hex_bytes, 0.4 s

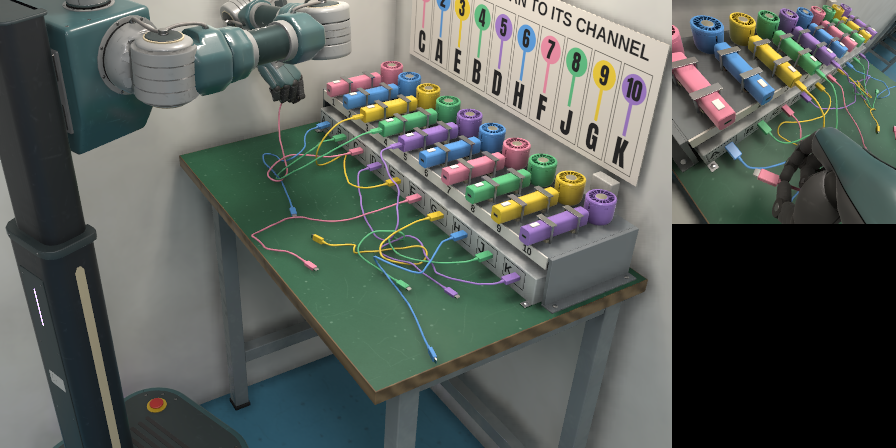R -108 774 1679, 0 96 29, 76 19 -62, 0, tips 17 40 106, 19 54 109, 6 45 62, -10 43 56, -22 42 51. Base. Camera 892, 0 55 83, 100 0 0

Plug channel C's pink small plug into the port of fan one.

84684983A79E82095AFFB7F37F48107F380A808800800800800800800800800800800800800
